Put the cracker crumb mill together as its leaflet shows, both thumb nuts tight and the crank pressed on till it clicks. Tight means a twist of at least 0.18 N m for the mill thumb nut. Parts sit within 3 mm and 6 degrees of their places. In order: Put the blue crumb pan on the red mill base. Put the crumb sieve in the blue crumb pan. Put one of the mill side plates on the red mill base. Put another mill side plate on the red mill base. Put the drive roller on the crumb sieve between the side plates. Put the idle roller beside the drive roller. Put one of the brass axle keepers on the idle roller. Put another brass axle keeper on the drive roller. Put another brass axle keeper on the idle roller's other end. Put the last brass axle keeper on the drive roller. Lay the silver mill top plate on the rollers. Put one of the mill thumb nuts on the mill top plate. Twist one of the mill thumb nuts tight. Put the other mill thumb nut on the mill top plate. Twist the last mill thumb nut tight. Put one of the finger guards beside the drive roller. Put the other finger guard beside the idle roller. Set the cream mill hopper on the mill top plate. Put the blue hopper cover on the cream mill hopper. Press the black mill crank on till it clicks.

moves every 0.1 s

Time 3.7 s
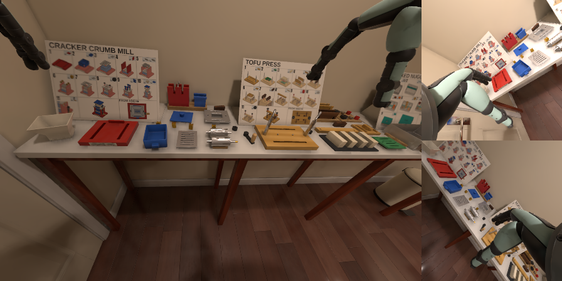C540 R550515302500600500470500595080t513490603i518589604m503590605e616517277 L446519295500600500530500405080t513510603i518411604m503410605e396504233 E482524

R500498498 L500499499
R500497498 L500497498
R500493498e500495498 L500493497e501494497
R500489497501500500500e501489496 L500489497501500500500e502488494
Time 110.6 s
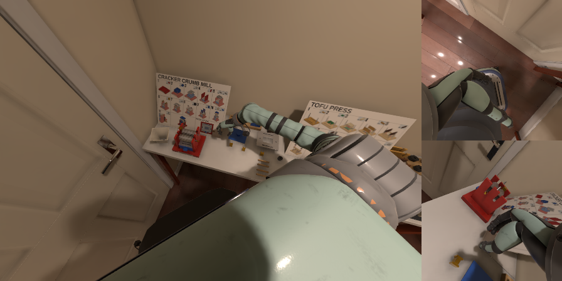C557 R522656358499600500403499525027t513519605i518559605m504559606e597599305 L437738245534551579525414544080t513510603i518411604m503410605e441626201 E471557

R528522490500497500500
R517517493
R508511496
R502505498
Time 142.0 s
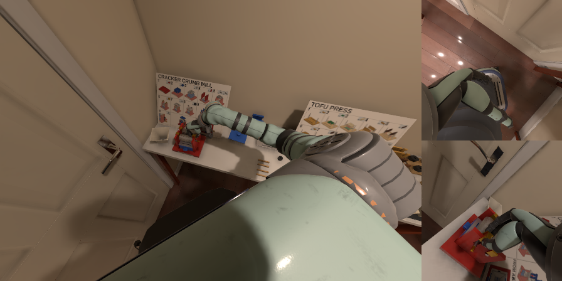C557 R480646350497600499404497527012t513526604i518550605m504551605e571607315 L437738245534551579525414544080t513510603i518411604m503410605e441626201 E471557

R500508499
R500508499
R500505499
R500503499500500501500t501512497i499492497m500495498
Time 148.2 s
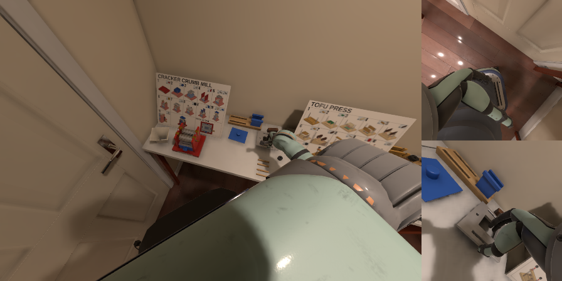C557 R583671354500600500528500596042t512512604i517567605m503567606e601610264 L437738245534551579525414544080t513510603i518411604m503410605e440626201 E471557

R499513500
R499510500
R499505500
hold
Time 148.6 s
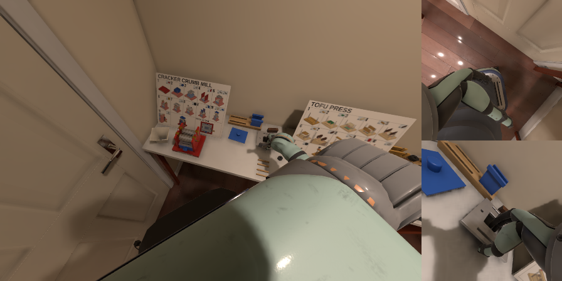C557 R583676354500600500528500596042t512512604i517567605m503567606e599611265 L437738245534551579525414544080t513510603i518411604m503410605e440626201 E471557

hold
Rt500503500i500497500m500496499
Rt500506500i500495500m500494499
hold
Rt500504500i501495500m500495500
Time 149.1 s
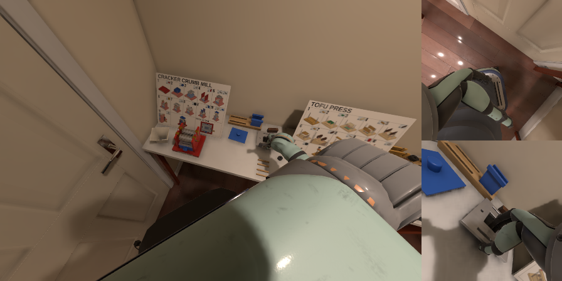C557 R583676354500600500528500596032t512517604i517562605m504562605e599611265 L437738245534551579525414544080t513510603i518411604m503410605e440626201 E471557

Rt500504500i501495500m500501500
Rt500499500i500495500m500501500
R499499500t501506499i500496499m500498499
Rt502520495i499488497m500493498
Rt503532489i499481494m500489497
Rt504533487i499479493m500489497
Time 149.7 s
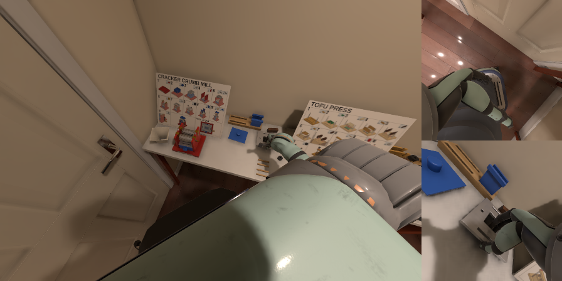C557 R582676355500600500528500596028t512519604i517560605m503561605e599611265 L437738245534551579525414544080t513510603i518411604m503410605e440626201 E471557

Rt504533486i499477492m500488496
hold
Rm501487496
hold
hold
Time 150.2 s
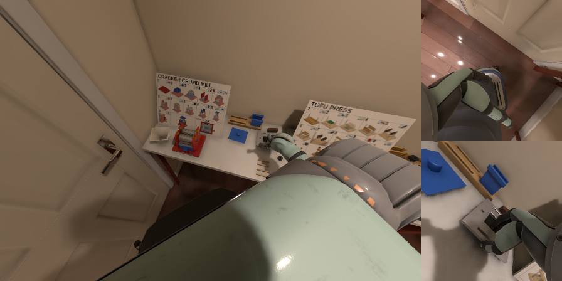C557 R583676354500600500527500596028t513520604i516560605m503560605e599611265 L437738245534551579525414544080t513510603i518411604m503410605e440626201 E471557

R500494500
R499488500
R497481499
R493476499
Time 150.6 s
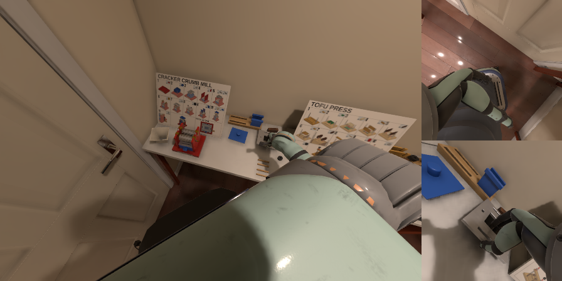C557 R582671354500600500528500596027t513520604i516560605m504560605e600610264 L437738245534551579525414544080t513510603i518411604m503410605e440626200 E471557

R481472497e499500498
R469471495t502532487i501477492e493505498
R460474494e484511499
R454478493e478516502
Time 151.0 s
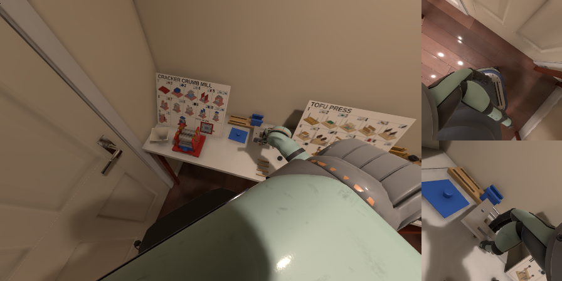C557 R570661352500600500528500596028t513520604i518560605m504560605e597613263 L437738245534551579525414544080t513510603i518411604m503410605e440626201 E471557

R452480494
R451482495
R450483495
R451484496500499500500
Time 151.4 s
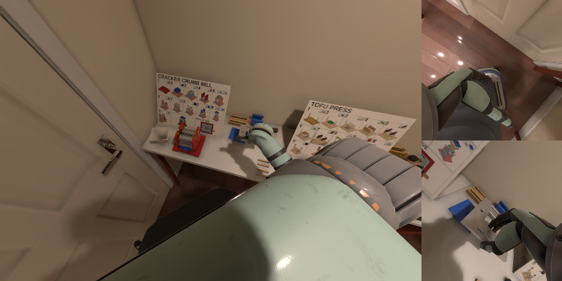C557 R549653349500600500528500596028t512520604i518560605m504561605e583621265 L437738245534551579525414544080t513510603i518411604m503410605e440626201 E471557

R451485497
R451485497e464510513
R451485498500499500500e472506519
R451486498e474503523
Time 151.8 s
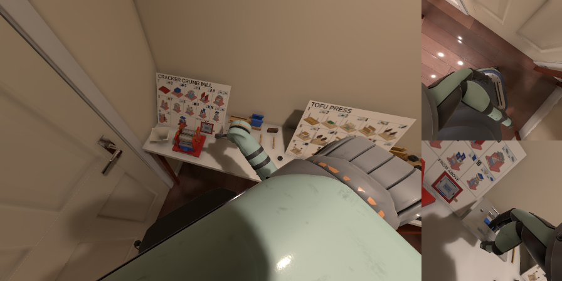C557 R528647348501600500526500596028t512520604i518560605m504561605e568625271 L437738245534551579525414544080t513510603i518411604m503410605e441626201 E471557

R451486499e475501526
R451486499e475499529
R452487500e474497530
R452487500e468496526
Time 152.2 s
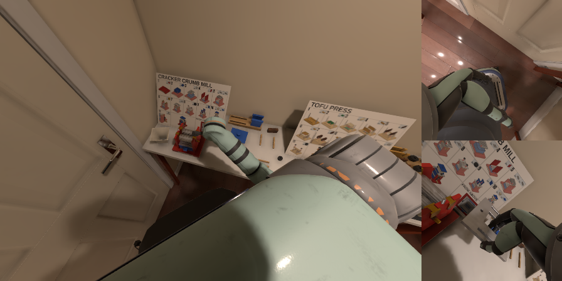C557 R506642347501600500526500596028t512520604i518560605m504561605e556625284 L437738245534551579525414544080t513510603i518411604m503410605e441626201 E471557

R451488500e461495517
R450489501e457494512
R450491501t505532487
R452494502501500500500
